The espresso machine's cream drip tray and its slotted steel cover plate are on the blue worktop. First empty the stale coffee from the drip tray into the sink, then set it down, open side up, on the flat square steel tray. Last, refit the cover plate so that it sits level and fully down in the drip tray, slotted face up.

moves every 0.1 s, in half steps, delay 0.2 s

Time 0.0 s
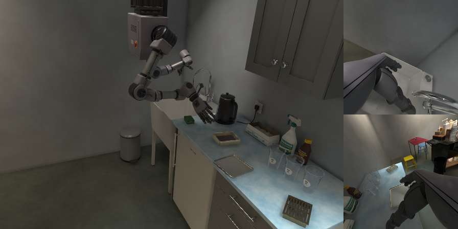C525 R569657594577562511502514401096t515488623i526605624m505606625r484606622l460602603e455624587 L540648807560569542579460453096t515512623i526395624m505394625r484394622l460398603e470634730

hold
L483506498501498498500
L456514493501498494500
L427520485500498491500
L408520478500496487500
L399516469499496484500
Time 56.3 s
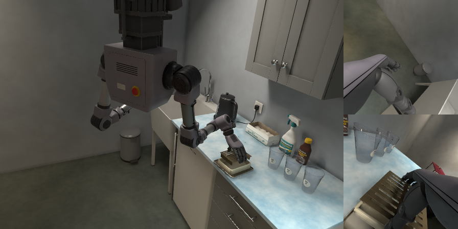C525 R606708557510599497554492416096t516483621i526610622m505600627r484603622l457617592e530659523 L438676663538557572584446498096t515512623i526395624m505394625r484394622l460398603e407660559

hold
hold
hold
R501500498
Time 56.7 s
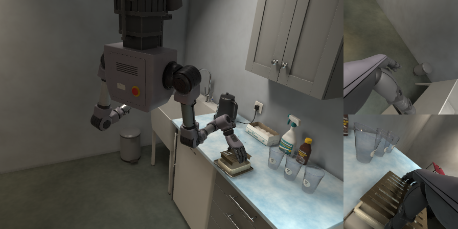C525 R606708557510599497554492416096t516483621i526610622m505600627r484603622l457617592e530659522 L438676663538557572584446498096t515512623i526395624m505394625r484394622l460398603e407660559

hold
hold
hold
R497516501500502500500
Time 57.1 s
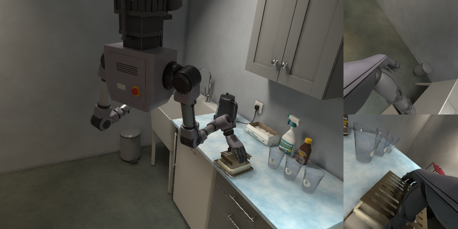C525 R606708557510599497554492417096t516483621i526610622m505600627r484603622l457617592e530659522 L438676663538557572584446498096t515512623i526395624m505394625r484394622l460398603e407660559

R496530500
R496524500
hold
hold
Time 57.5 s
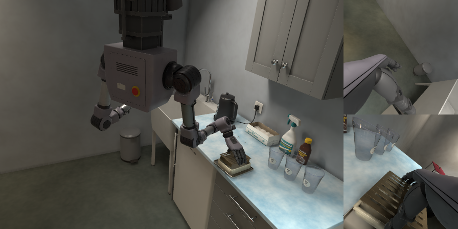C525 R606713557510599497554492416096t516483621i526610622m505600627r484603622l457617592e530659523 L438676663538557572584446498096t515512623i526395624m505394625r484394622l460398603e407660559

hold
R500500500
R502504501
R502508501501500498500
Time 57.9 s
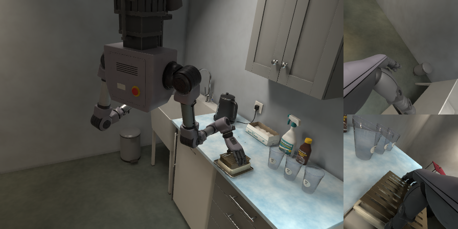C525 R606713557510599497554492416096t516483621i526610622m505600627r484603622l457617592e530659523 L438676663538557572584446498096t515512623i526395624m505394625r484394622l460398603e407660559

R500510500
R500512500
R500512500
R502510501
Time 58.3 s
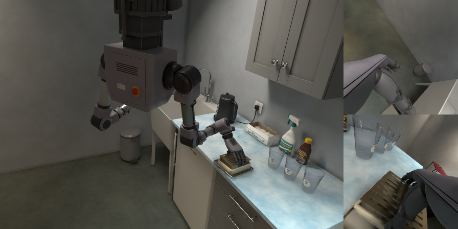C525 R606715557510599497554492416096t516483621i526610622m505600627r484603622l457617592e530659523 L438676663538557572584446498096t515512623i526395624m505394625r484394622l460398603e407660559

R500500500
hold
hold
hold
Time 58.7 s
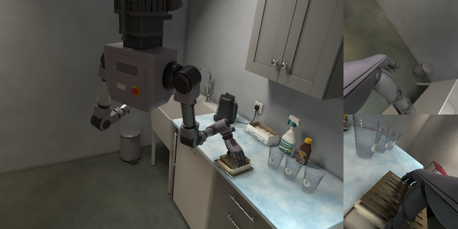C525 R606715557510599498554493416096t516483621i526610622m505600627r484603622l457617592e530659523 L438676663538557572584446498096t515512623i526395624m505394625r484394622l460398603e407660559

hold
hold
R500498500500500500500
hold
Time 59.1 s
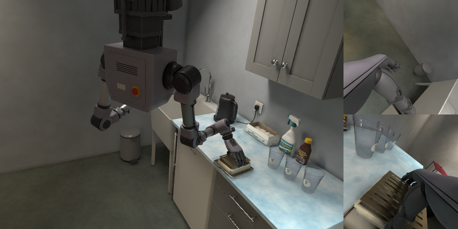C525 R606715557510599498554492416096t516483621i526610622m505600627r484603622l457617592e530659523 L438676663538557572584446498096t515512623i526395624m505394625r484394622l460398603e407660559

R500498500
hold
hold
hold
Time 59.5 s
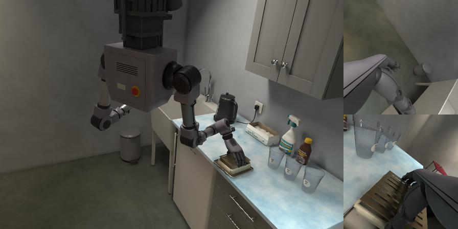C525 R606715557510599498554493416096t516483621i526610622m505600627r484603622l457617592e530659523 L438676663538557572584446498096t515512623i526395624m505394625r484394622l460398603e407660559

Rt494491496i501505498m500511499r499508498
Rt494494497i501507496m500514497r499510497
Rt496497498i501507496m500514497r499511496
Rt499499499i500502499m500510497r499506498
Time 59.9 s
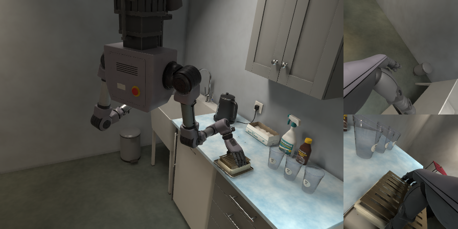C525 R606715557510599498554492416096t511477618i527615619m505611625r483611620l457617592e530659523 L438676663538557572584446498096t515512623i526395624m505394625r484394622l460398603e407660559

Rt500502501i499495503m500502499r500500501
Rt501506503i499495503m500498500r500497502
Rt501507504i499495503r500496501
Ri499495503m500498501
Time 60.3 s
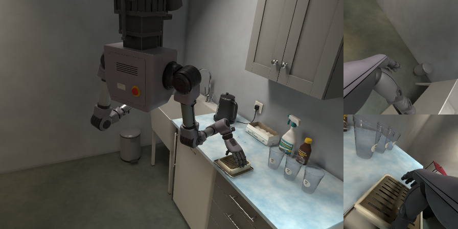C525 R606715557510599498554492416096t512481620i527613621m505615624r483612620l457617592e530659523 L438676663538557572584446498096t515512623i526395624m505394625r484394622l460398603e407660559

Rt500502501i500497502r500499500
Ri500501500
hold
Rt500502501
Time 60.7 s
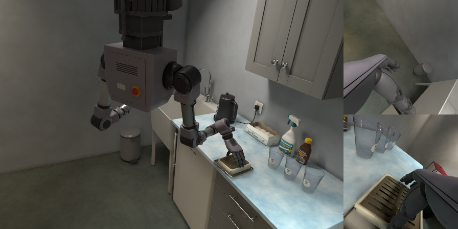C525 R606715557510599498554493416096t512483621i526610623m505613625r483610620l457617592e530659523 L438676663538557572584446498096t515512623i526395624m505394625r484394622l460398603e407660559

Rt500504502
R501488498t500505502
R501470498t500504501
R500456500t500499500
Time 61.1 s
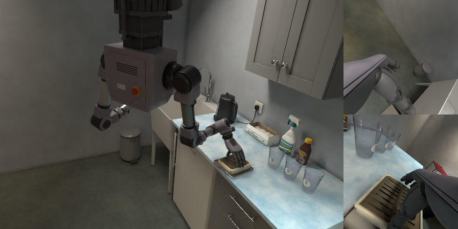C525 R606713557510599498554493416096t512487623i527612622m505613625r483610620l457617592e530659522 L438676663538557572584446498096t515512623i526395624m505394625r484394622l460398603e407660559

R498450504498500499500t500496499
R495438511493500496500
R491422518488500494500
R487412525482500491500
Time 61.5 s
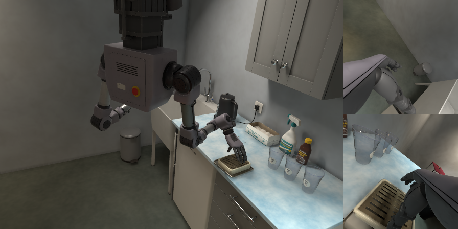C525 R605703558511599496554490416096t512485622i527612622m505613625r483610620l457617592e529659523 L438676663538557572584446498096t515512623i526395624m505394625r484394622l460398603e407660559

R485408529480500490500
R487420525482500491500
R490438520486500493500
R495464511491500495500
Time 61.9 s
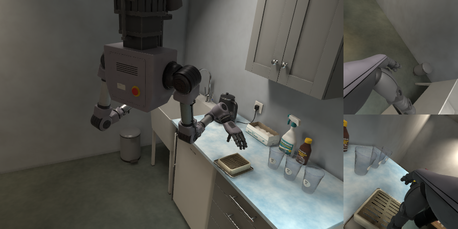C525 R603685563518597483552476418096t512485622i527612622m505613625r483610620l457617592e527657532 L438676663538557572584446498096t515512623i526395624m505394625r484394622l460398603e407660559

hold
hold
hold
R500500500
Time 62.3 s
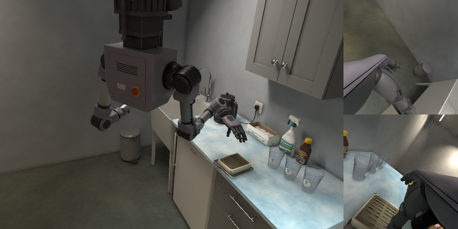C525 R602680564520596480552472419096t512485622i527612622m505613625r483610620l457617592e526656535 L438676663538557572584446498096t515512623i526395624m505394625r484394622l460398603e407660559

hold
hold
hold
hold
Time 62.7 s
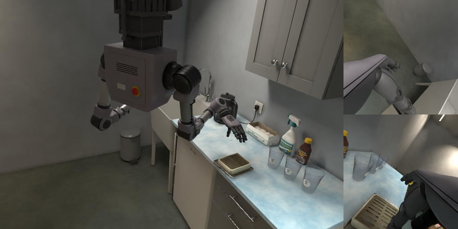C525 R602680564520596480552472419096t512485622i527612622m505613625r483610620l457617592e526656535 L438676663538557572584446498096t515512623i526395624m505394625r484394622l460398603e407660559

hold
hold
hold
hold
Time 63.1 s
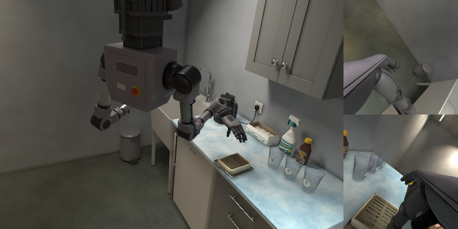C525 R602680564520596480552472419096t512485622i527612622m505613625r483610620l457617592e526656535 L438676663538557572584446498096t515512623i526395624m505394625r484394622l460398603e407660559

hold
hold
hold
hold
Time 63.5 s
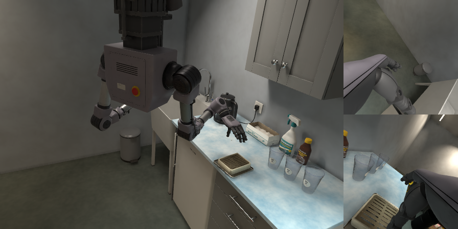C525 R602680564520596480552472419096t512485622i527612622m505613625r483610620l457617592e526656535 L438676663538557572584446498096t515512623i526395624m505394625r484394622l460398603e407660559

hold
hold
hold
hold
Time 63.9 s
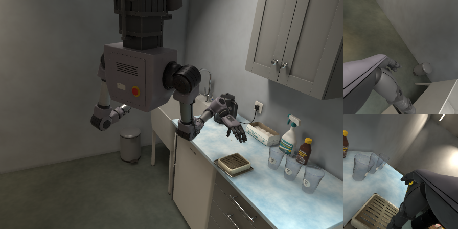C525 R602680564520596480552472419096t512485622i527612622m505613625r483610620l457617592e526656535 L438676663538557572584446498096t515512623i526395624m505394625r484394622l460398603e407660559

done
